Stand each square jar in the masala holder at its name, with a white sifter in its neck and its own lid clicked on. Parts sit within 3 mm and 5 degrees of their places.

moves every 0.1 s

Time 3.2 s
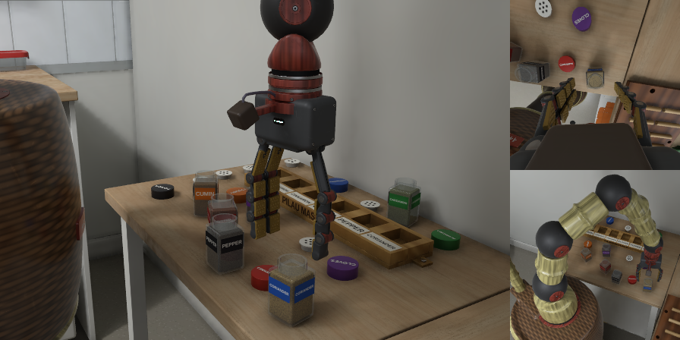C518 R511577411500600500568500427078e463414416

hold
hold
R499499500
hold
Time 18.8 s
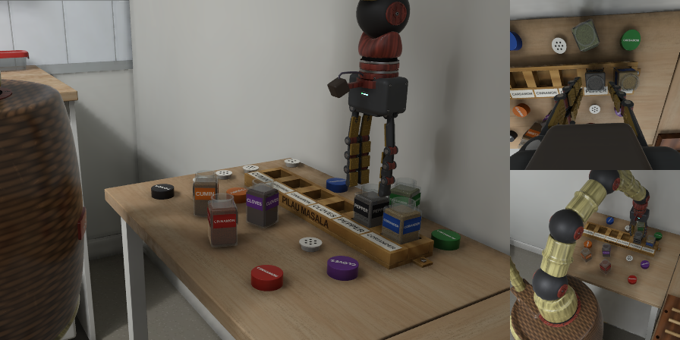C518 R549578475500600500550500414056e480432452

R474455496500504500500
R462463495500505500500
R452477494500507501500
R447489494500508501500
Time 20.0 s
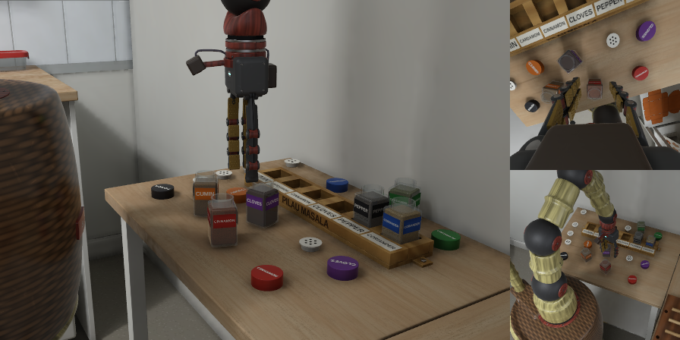C518 R493572469501600500524499403063e451409450

R471510496501504501500
R481508497501503501500
R492504498
hold
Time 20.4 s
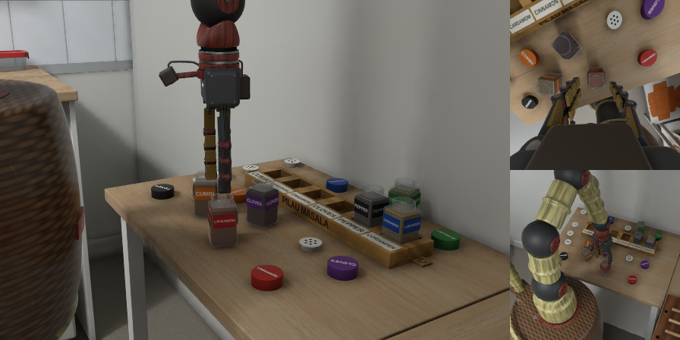C518 R485576468500600500519500402063e450410450

R499499499
hold
hold
R499508497
R499518496
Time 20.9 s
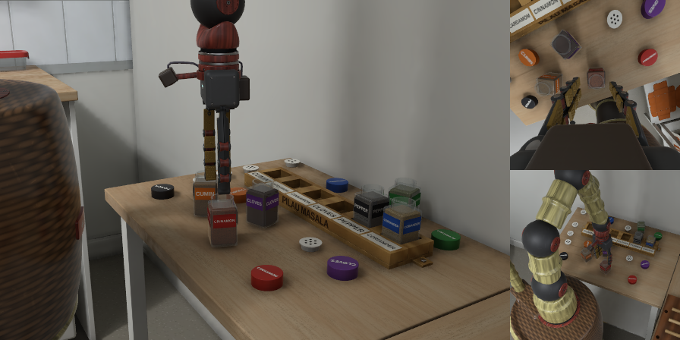C518 R485577468500600500519500402063e450411451

R499524496
R501522498500500500478
R500516499
R498509499
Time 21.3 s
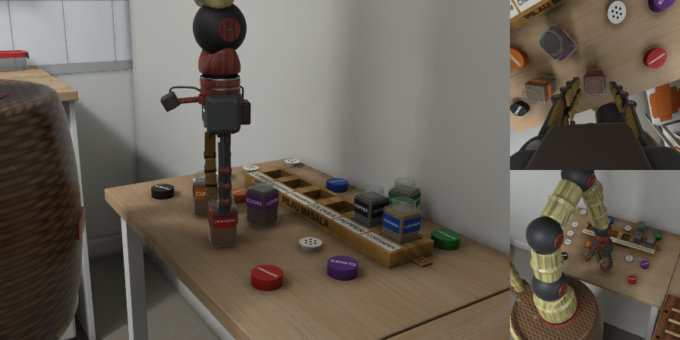C518 R485587467499600500519500402063e457418453

R499502499
hold
hold
hold
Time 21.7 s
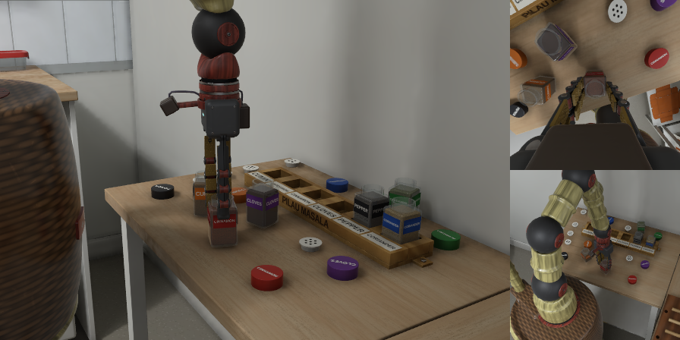C518 R485588467500600500519500402046e457419453

R499491499
R500482500
R502469501500499499500
R504460503
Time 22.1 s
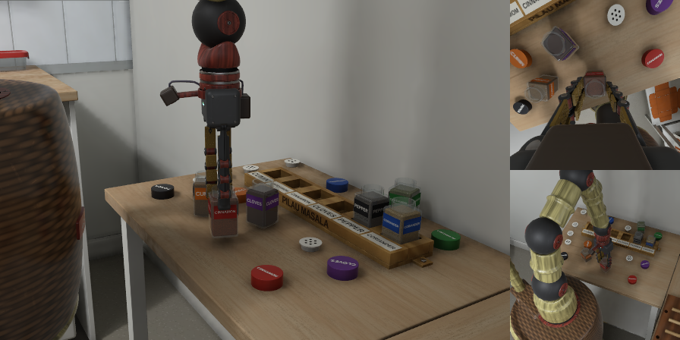C518 R485582467500600500519500402045e453414452

R509453508500498500500
R515451513500497501500
R524457520500495501500
R531465527500493501500
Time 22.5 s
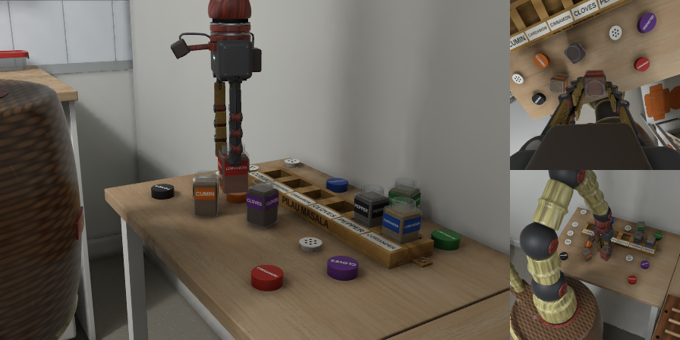C518 R491564472500600500524500403045e445404449

R537478532500492500500
R539488535500492500500
R539497535500492500500
R540501535501491499500
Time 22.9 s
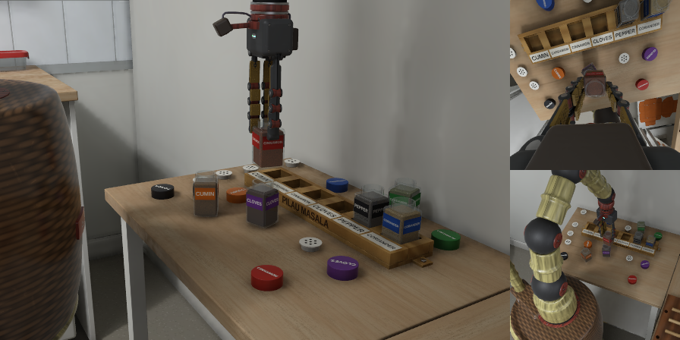C518 R507559486499600499534500406045e451407455

R539506534501491499500
R539510534501491499500
R537517533501492499500
R534523530501493499500
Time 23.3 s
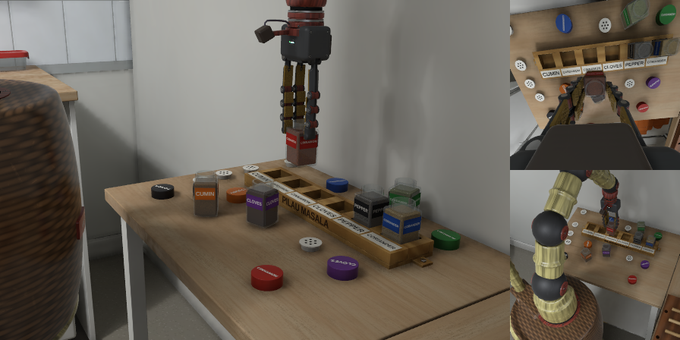C518 R523563500499600499546500411045e461417463

R525528522501495499500
R516529514501496499500
R507525506
R502518501
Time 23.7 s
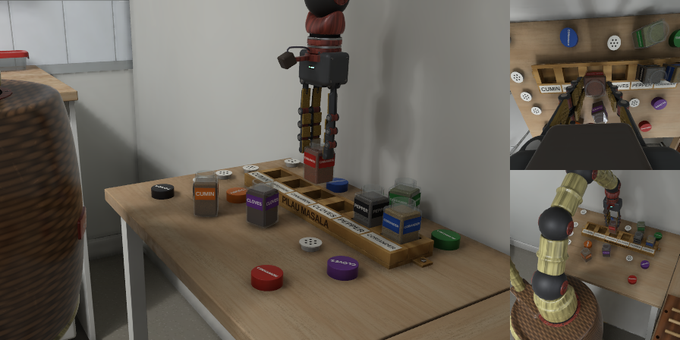C518 R531575508499600500551500414045e469429469

R499508499
R499502498500500499500
hold
hold
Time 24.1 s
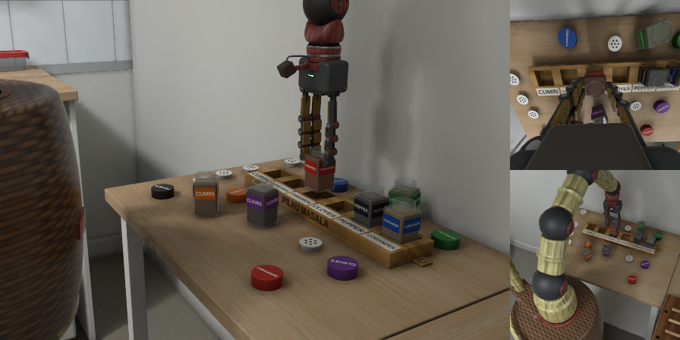C518 R531577507500600500551500414045e470431470

hold
R499501499
R499505499
R499507499
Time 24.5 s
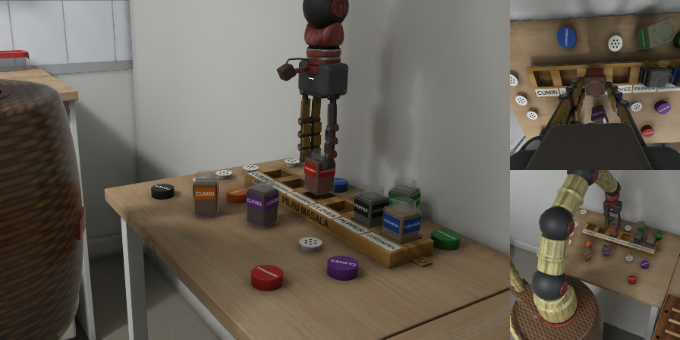C518 R531579507500600500551500414045e470432470

R500508499
R500508499
R499509498
R499509498
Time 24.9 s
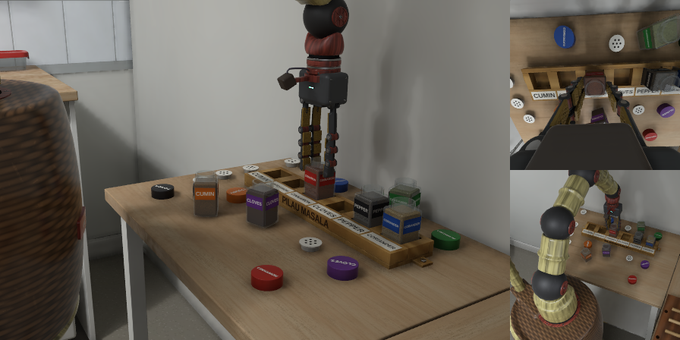C518 R531584507500600500551500414045e472435471

R499508499
R499504499
hold
hold
R499499499500500500510
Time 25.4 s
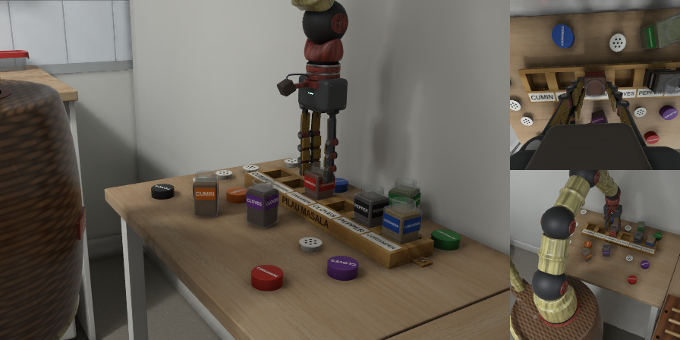C518 R531586507500600500551500414045e473436471

hold
hold
hold
R499498499
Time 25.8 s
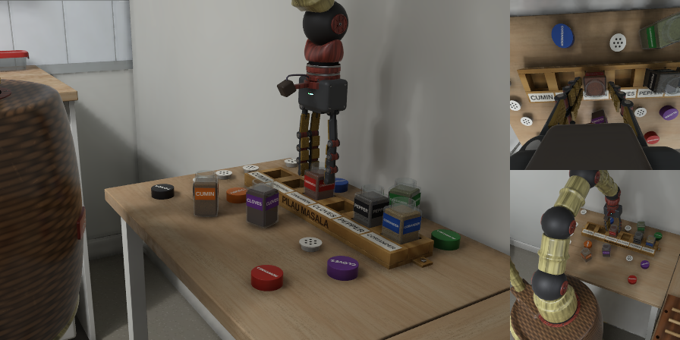C518 R531586507500600500551500414056e473437472

hold
hold
hold
R499488498
R497476497501499500507
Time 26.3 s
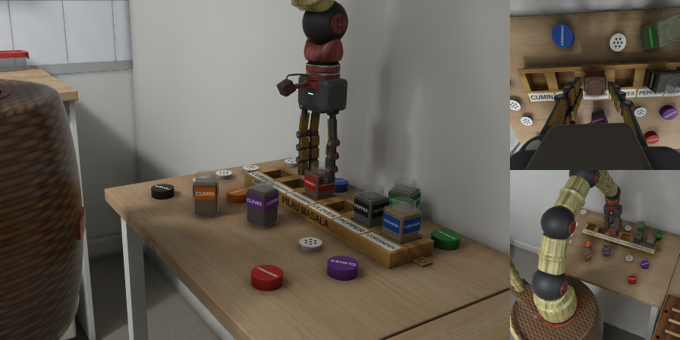C518 R531585507500600500551500414056e472436471

R491464494501497500500
R482462488500495500500
R471468481500491500500
R462480475499488500500
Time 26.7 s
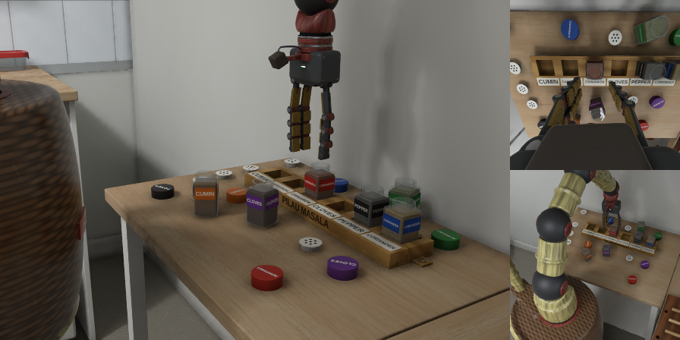C518 R525571504500600501557500418062e465423466

R456494471499486501500
R457502471500485501500
R461508474500487501500
R468511478500490500500
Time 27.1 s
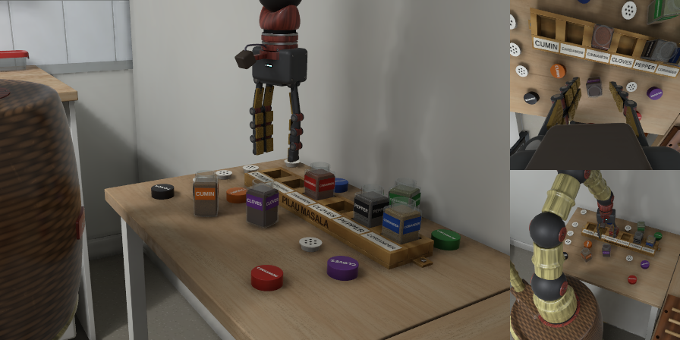C518 R508572493500600501571500430063e457416461

R478512486499493500500
R487511491
R496506497
hold
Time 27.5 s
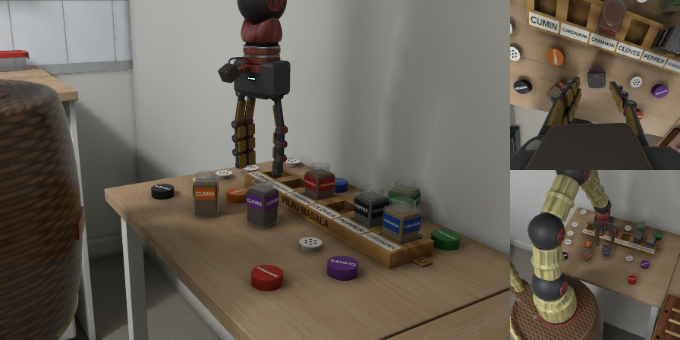C518 R502576489500600500576500435063e457417461

R499499499
R498498499500499500500
hold
hold
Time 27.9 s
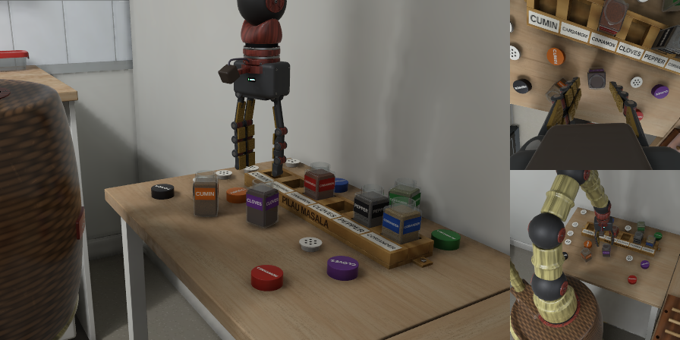C518 R502576489500600500576500435063e457417461

R500502496
R501506494
R500510494
R500513497
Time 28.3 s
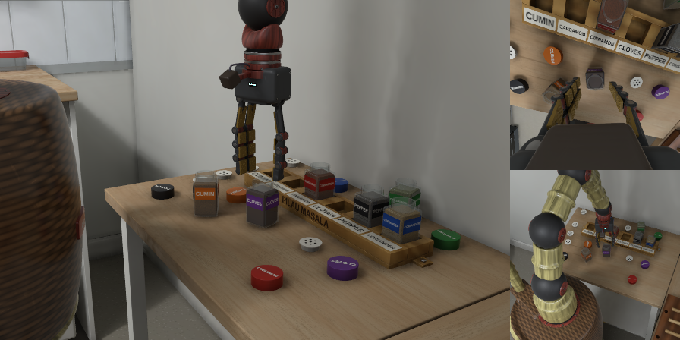C518 R502579488500600500576500435063e458419461

R499517499
R499519500501500500478
R498516499
R499509499
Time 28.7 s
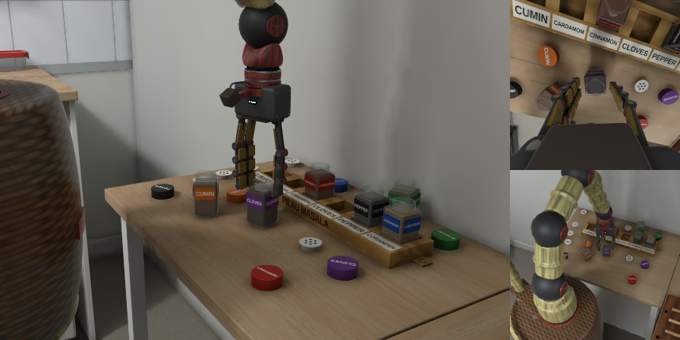C518 R502587488499600500576501435063e462424463

hold
R499499499
hold
hold
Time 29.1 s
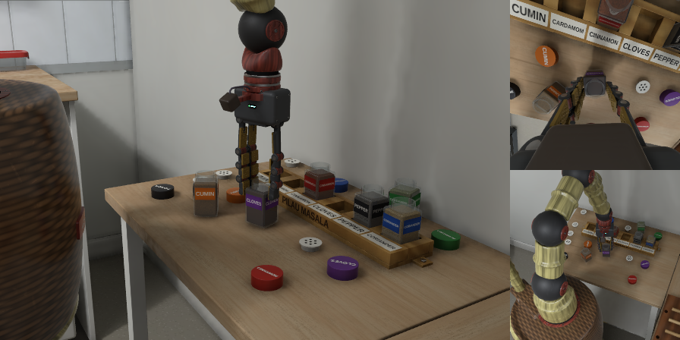C518 R502588488500600500576500435046e462425463

hold
R500492499
R502483499500501500500
R509472500500502500500
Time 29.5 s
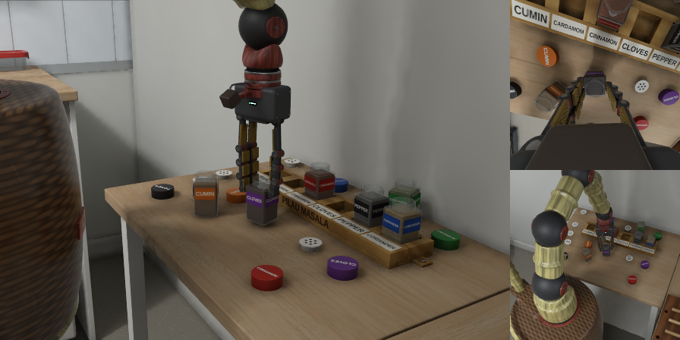C518 R503585488500600500576500435045e461423463

R516465500500504500500
R527461502500507500500
R534462502500509500500
R540465503500510500500
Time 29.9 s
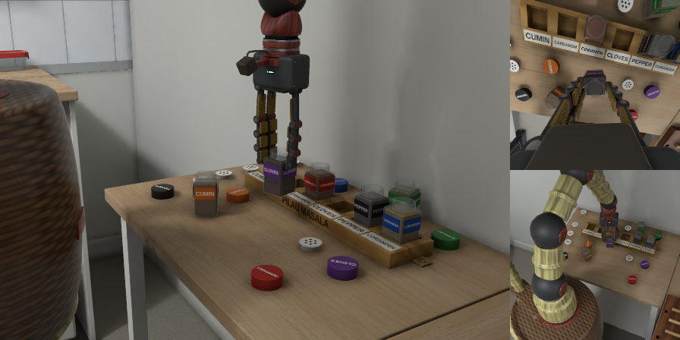C518 R512571489500600500570501429045e459416459

R542468503500511500500
R544472503499511500500
R545480503500512499500
R540501503500511499500
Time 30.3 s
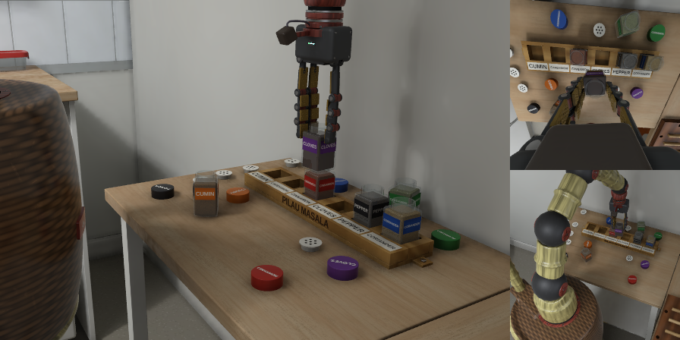C518 R530561490499600500559500419045e464417458

R534522502500509499500
R521535500500505499500
R511535500501503499500
R501527499
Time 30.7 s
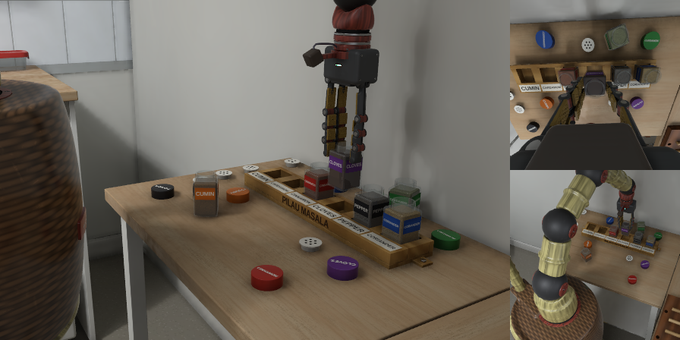C518 R540572491499600500551500414045e473428460

R498517499
R498507499
hold
hold
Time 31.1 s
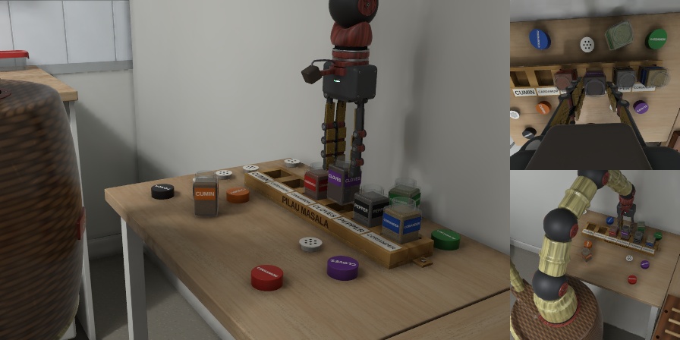C518 R540577491500600500551500414045e475431461

hold
R500502499
R500506500
R499508500
R499507500
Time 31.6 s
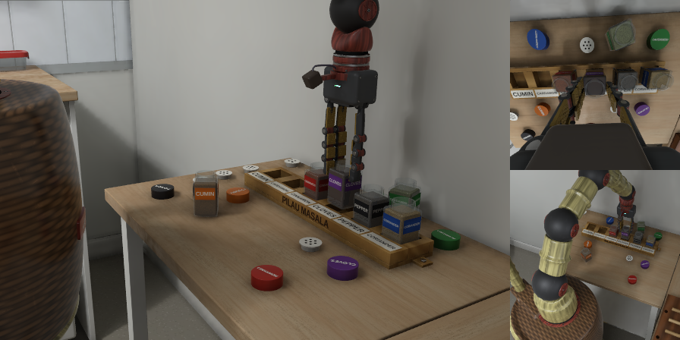C518 R541580491499600500551500414045e476433461

R499508499
R498509498
R499510498
R499508499
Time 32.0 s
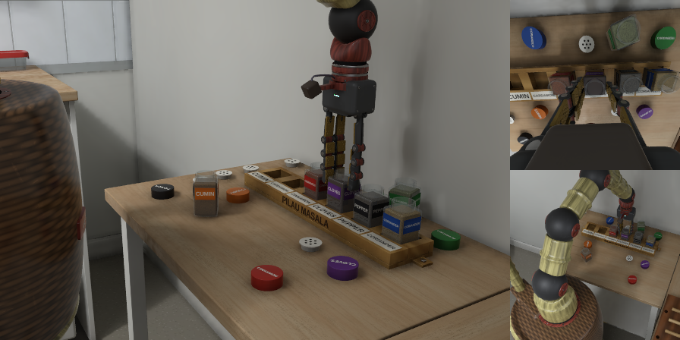C518 R540584491499600500551500414045e477436462

R500504499
hold
hold
R499499499500500500510
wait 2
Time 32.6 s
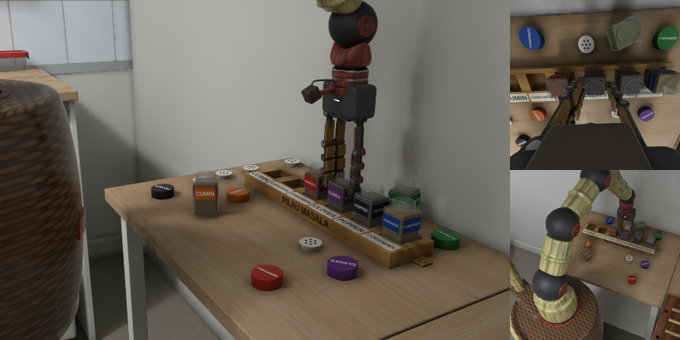C518 R541586491500600500551500414045e478437462

hold
hold
hold
hold
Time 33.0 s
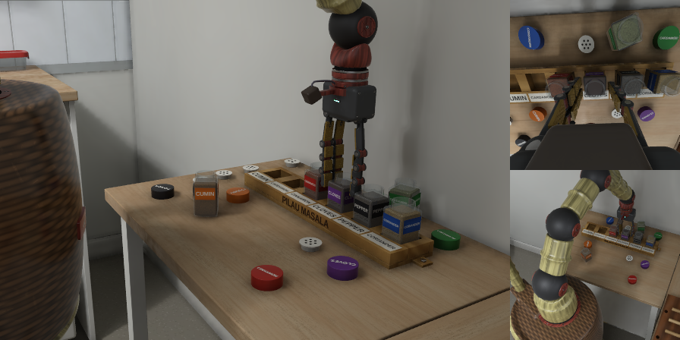C518 R540586491500600500551500414056e478437462

hold
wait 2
R500488499
R500477499500499499507
R504463499500498499500
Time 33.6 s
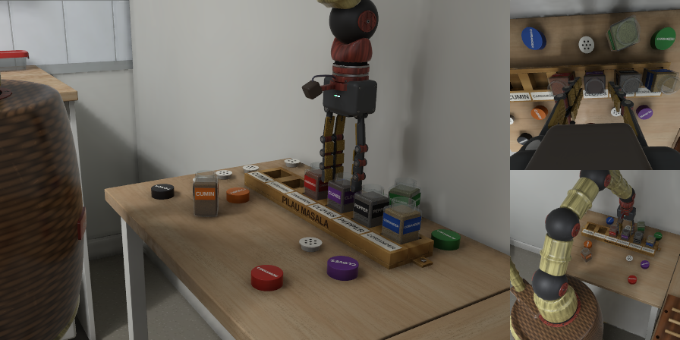C518 R541582491500600500551500414056e477434461

R507459498500497500500
R521462498501493499500
R533473498501489499500
R543492497501485498500
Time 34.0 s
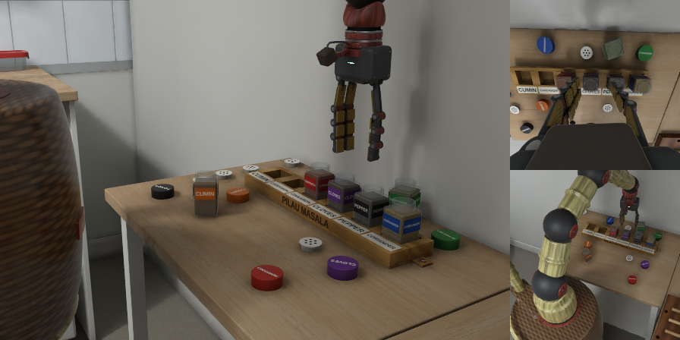C518 R548568491501600501559500419063e476429459

R545509497501485498500
R539518497501486498500
R532516498501488498500
R521512498501491498500
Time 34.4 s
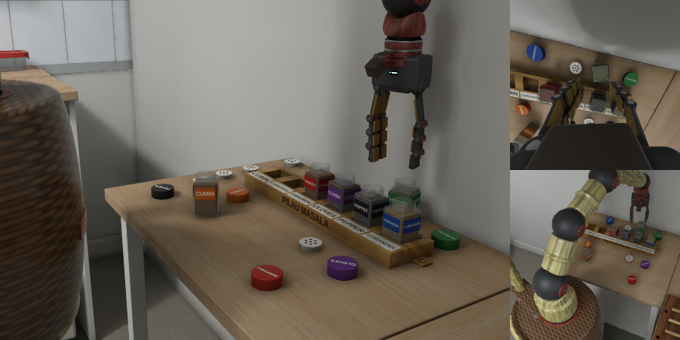C518 R565574490502600503573500432063e484440458

R513509498501495499500
R505504498
R501501499500499499500
R499499499
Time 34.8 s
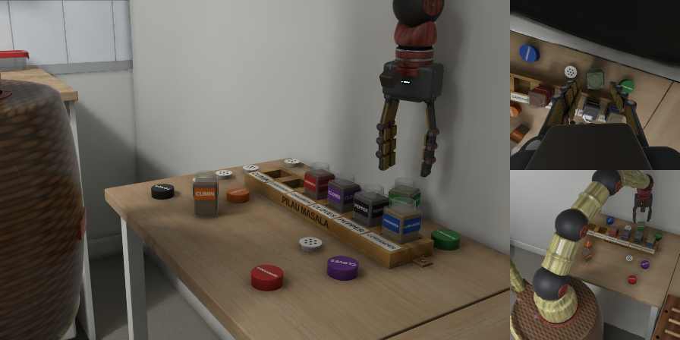C518 R568576490503600504576500435063e487444458

hold
hold
R500508499
R500517498
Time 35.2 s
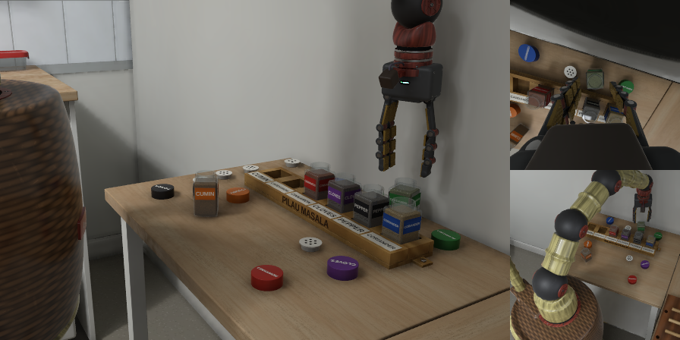C518 R569577490504600504577500436063e487444458

R499524498
R499521499500500500478
R498515499
R498509499
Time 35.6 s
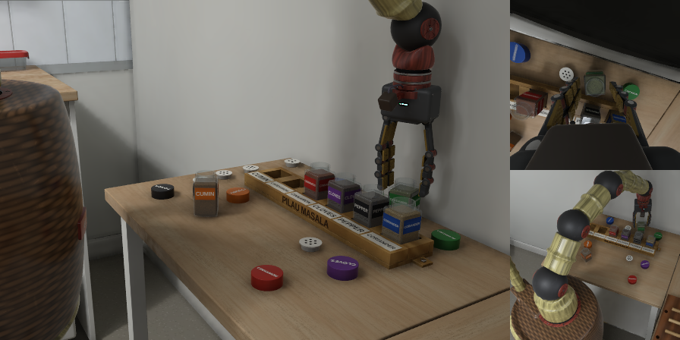C518 R568587490503600503577500436062e489451459

hold
hold
hold
hold
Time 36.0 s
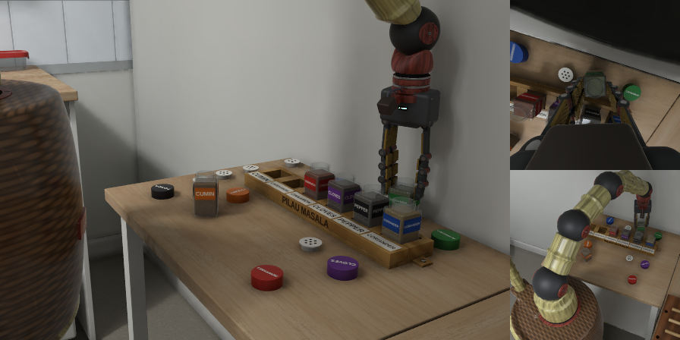C518 R568588490503600503577500436046e490451459

R499491500
R497482501501501500500
R492469504501502500500
R485462508500503500500
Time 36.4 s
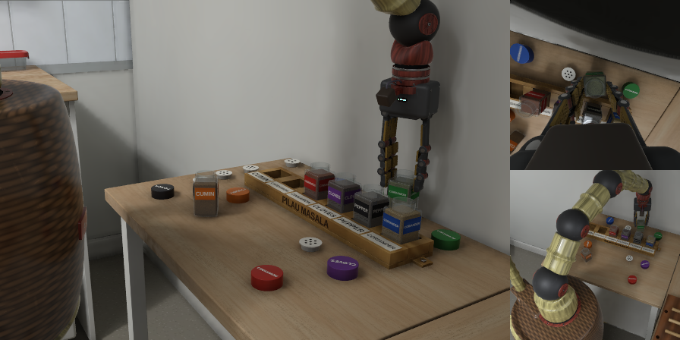C518 R567582491503600504576500435045e488447459

R476458515500504500500
R469460521500506500500
R464464524500507501500
R461467526500508501500
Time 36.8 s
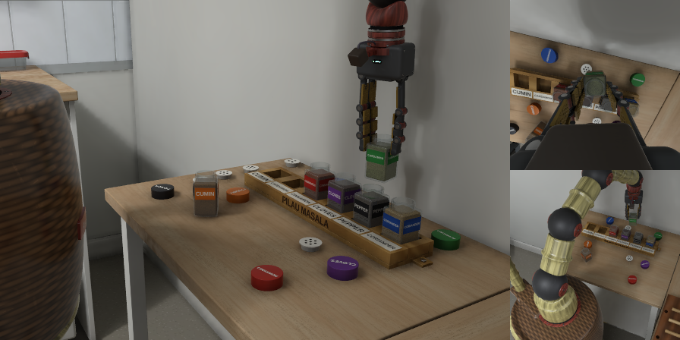C518 R556567499504600504571500429045e478432462

R460470526500508501500
R460470527500508501500
R458474527500508501500
R457479528500509501500
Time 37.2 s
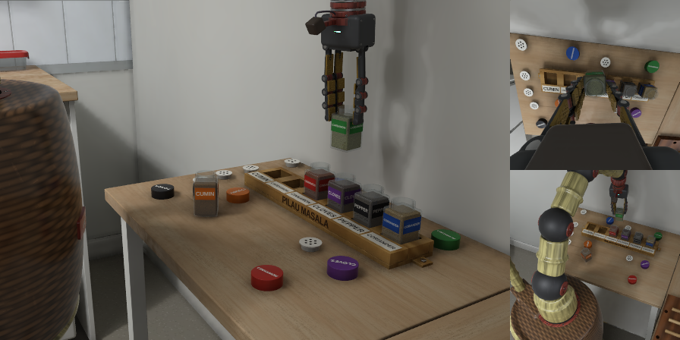C518 R541556510504600503562500422045e466421466

R456493529501509501500
R459507528501508501500
R466528522500506501500
R476540515500504500500
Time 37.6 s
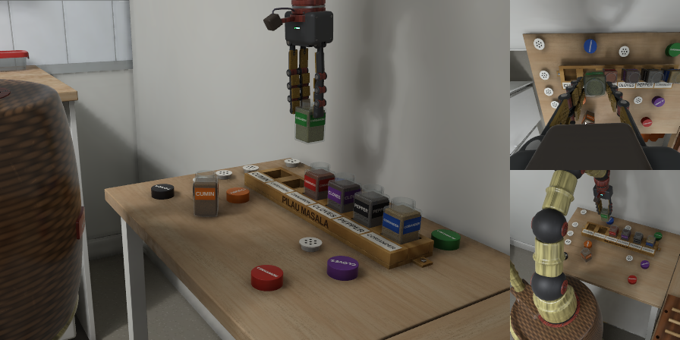C518 R525559521504600502553500415045e459419472

R486545507501503500500
R493538503
R496528499
R498518499
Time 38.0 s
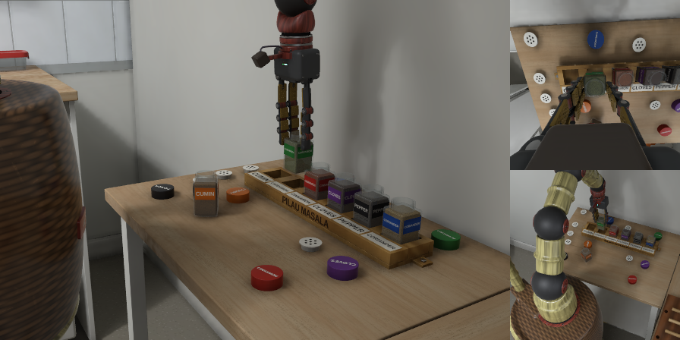C518 R521575523504600502551500414045e462428477

R499507499
R499501499500500500500
hold
hold
hold
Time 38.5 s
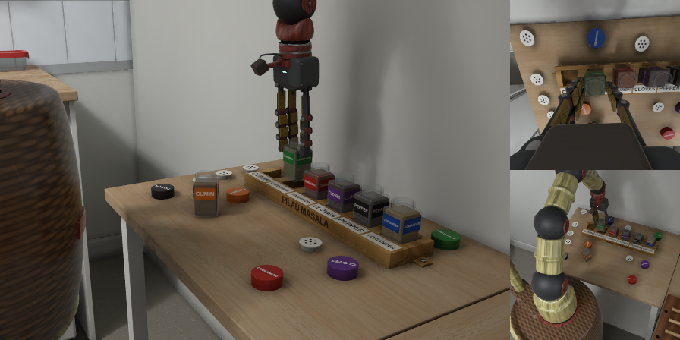C518 R521578523504600503551500414045e463430478

R500502498
R500505498
R500508498
R500507499
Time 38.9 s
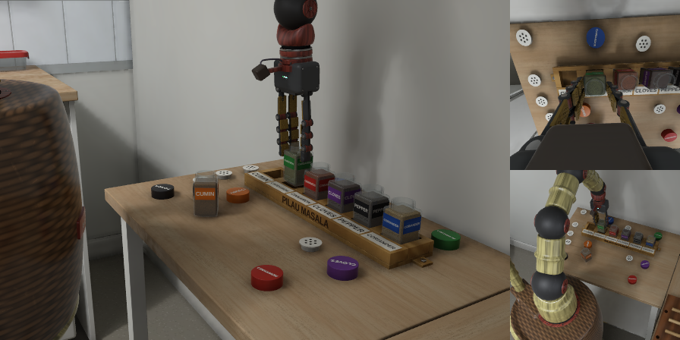C518 R521581523504600503551500414045e464432478

R499508499
R499509499
R499509498
R499508499
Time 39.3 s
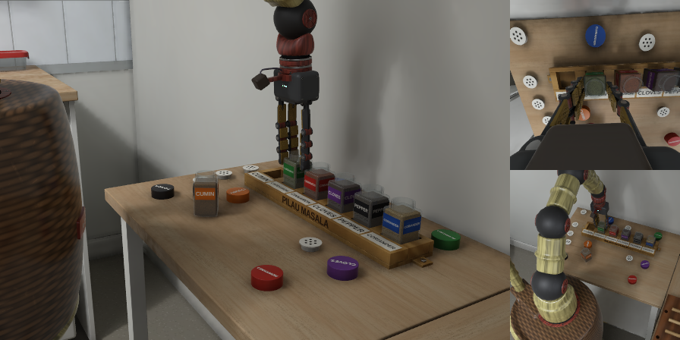C518 R521585523504600502551500414045e465435479

R499504499
hold
hold
R499499499500500500510
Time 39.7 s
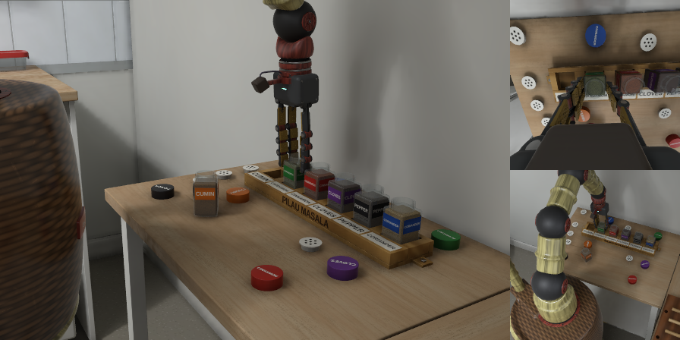C518 R521586523504600503551500414045e465435479

hold
hold
hold
hold
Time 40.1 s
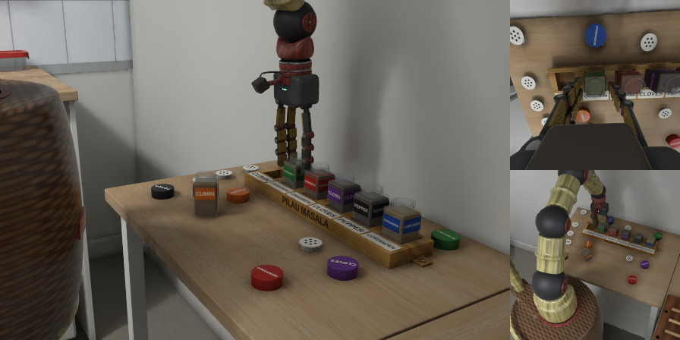C518 R521586523504600502551500414056e466436480

hold
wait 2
R497488498
R494478496500502500507
R483470491500506500500
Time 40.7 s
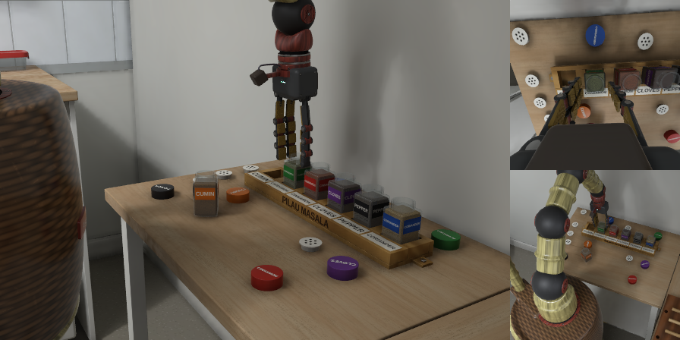C518 R520581522504600502549500413056e464433479

R471472484500509501500
R460479479500512501500
R455488477499514502500
R451496476499516503500
